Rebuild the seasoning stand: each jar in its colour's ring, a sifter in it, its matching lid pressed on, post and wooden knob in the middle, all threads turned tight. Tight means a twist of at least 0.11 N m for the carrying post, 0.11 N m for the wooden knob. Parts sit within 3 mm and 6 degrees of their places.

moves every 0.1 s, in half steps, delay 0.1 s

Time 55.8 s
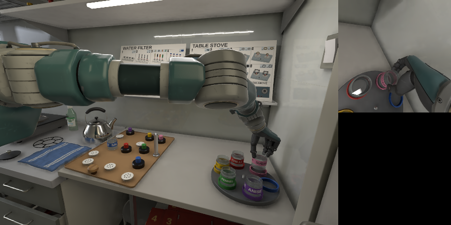C516 R598585399500600500596500528042t516517624i524574626m506574625r490543556l478542551e526507329

R501518496
R497522496
R496520499
R496518499
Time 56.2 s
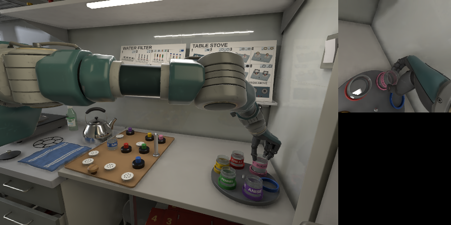C516 R598589399500600500596500528042t516517624i524574626m506574625r490543556l478542551e526509331

R495510497
R495502497t500518497
hold
hold
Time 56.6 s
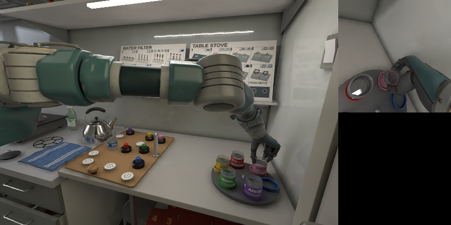C516 R598591399500600500596500528042t516517624i524573626m506573625r490543556l478542551e526509332

Rt500509499i499496499m500496499
R496496499t501500500i500501500m500500501
Rt500499500m500501500
R496490499t500499500i500501500m500502500
R494476499t500499500i500502500m500502500
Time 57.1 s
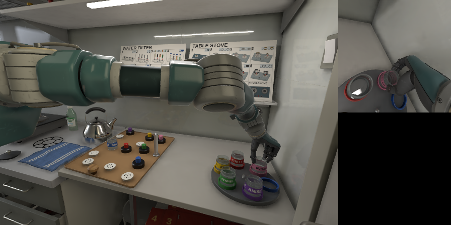C516 R598591399500600500596500528046t516514625i524575626m506575625r490543556l478542551e526509332

R485458505t500498500i500503500m500503500
R463446520500498500500t500493500i500510500m500508500r500499502l501498502
R437444540500494500500t499495500i500508500m500508500r500498506l500499503
R415456555500492500500r500499505l500498506
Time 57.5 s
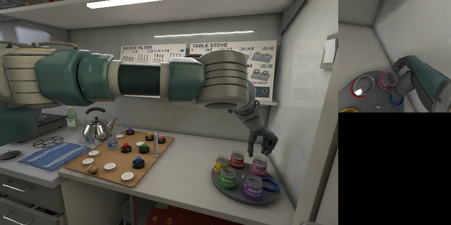C516 R594583402500600500596500529057t516510625i524582626m506581625r490542558l479541552e526507329

R406476561500492500500
R401492566500490502500r500500502l500500502
R401500566500490502500r500500502l501500502
R401504564500490500500r500500502
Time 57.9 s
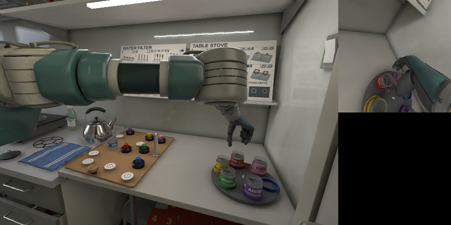C516 R574579416500600500594500535061t515508624i524584626m506584625r490541563l478540557e526506330

R401504564500490500500t500501500r500500502
R401504564500490500500l500500501
R401502566500490502500r500499501
R401502566500490500500r500499501
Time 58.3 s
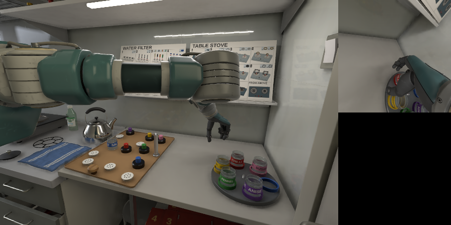C516 R555580430500600500591500542060t515509625i524584626m506584625r490541565l479539559e526506339

R403504563500490500500r500499501
R401502562500490500500
R400502560500490500500
R395502555500490500500
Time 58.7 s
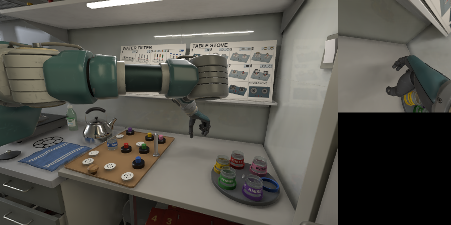C516 R538580441500600500588500547060t515509625i524584626m506584625r490540566l479539559e524507348

R394504549500490500500
R390502542500490500500
R388504532500490500500
R384502522500490502500
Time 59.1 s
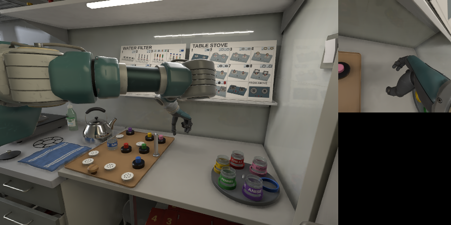C516 R517581452500600500585500553060t515509625i524584626m506584625r490540566l479539559e521509360

R382502515500490500500
R383502506500490500500
R382504502500490500500
R382504500500490500500
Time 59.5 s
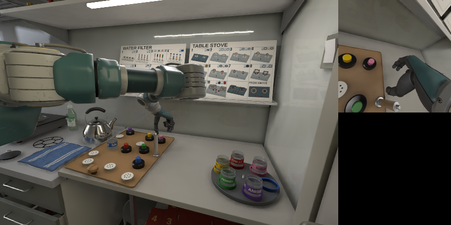C516 R494582455500600500581500559060t515509625i524584626m506584625r490540566l479539559e516512370

R382504500500488500500
R382504500500490500500
R382502502500490500500
R382502500500490500500e434424583
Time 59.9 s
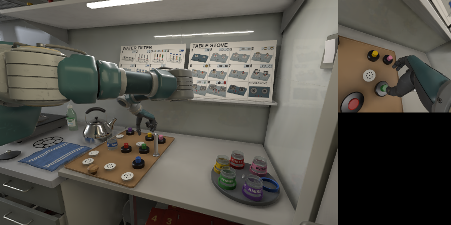C516 R468583456500600500576500565060t515509625i524584626m506584625r490540566l479539559e507516383

R382504500500490500500e426414585
R388498503500490500500e427452573
R383508498498490502500e432510555
R388508501500492500500e427514552
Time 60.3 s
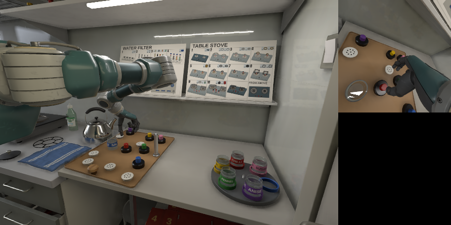C516 R444584457500600500571500571060t515509625i524584626m506584625r490540566l479539559e493506398

R390512501500494500500
R414518500
R445520499
R475514499
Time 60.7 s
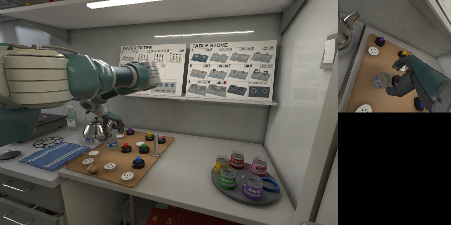C516 R427588457500600500569500572060t515509625i524584626m506584625r490540566l479539559e480510406

hold
hold
hold
hold
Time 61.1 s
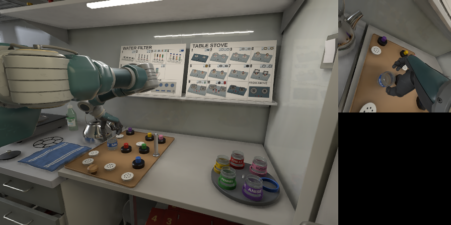C516 R426588457500600500569500572060t515509625i524584626m506584625r490540566l479539559e479511406

hold
R498500498
R500500498
R500502498
hold
R498500498
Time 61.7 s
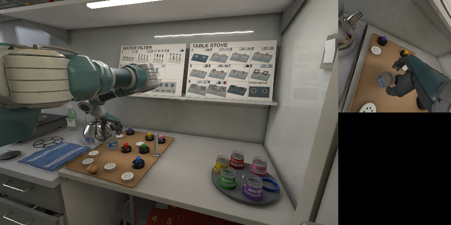C516 R426589457500600500569500572060t515509625i524584626m506584625r490540566l479539559e480511406

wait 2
R496516499t500505500i500496500m500495500
R496530501
R496532499i500495500m500495500
R498520498t500504500i500495500m500495500e496506501
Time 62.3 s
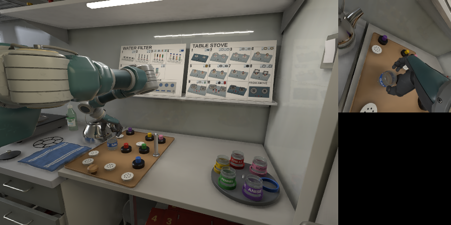C516 R426592457500600500569500572053t515513625i524581626m506581625r490540566l479539559e479513407

Rt500504500i500495500m500495500
Rt500504500i500494500m500495500
R498500498t500504500i500494500m500499500
Rt500502499i500498499m500498499
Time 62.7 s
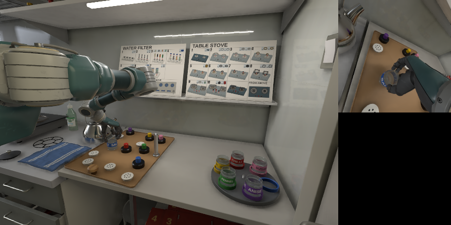C516 R426594457500600500569500572044t515516625i524575626m506575626r490540566l479539559e478514407

Rt501510499i499496499m500496499r500500499l500500499
R498498498t501516497i499493498m500493498r500500497l501500497
R498490498t501518497i499492499m500492498
R501478494t501518497i499491499m500491498r500500497l501501497
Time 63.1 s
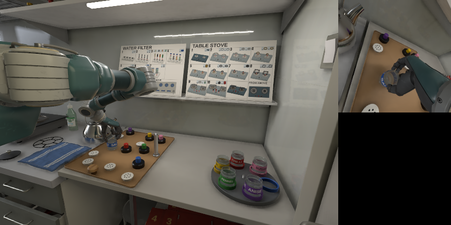C516 R426594457500600500569500572042t515517624i524574625m506575625r490540564l479539557e478514407

R515460474500502500500r500500497
R530448451500508500500i499490498r500500497l500500498
R546450427500516500500r500500497l500500498e555470470
R557464412500524500500e556478466
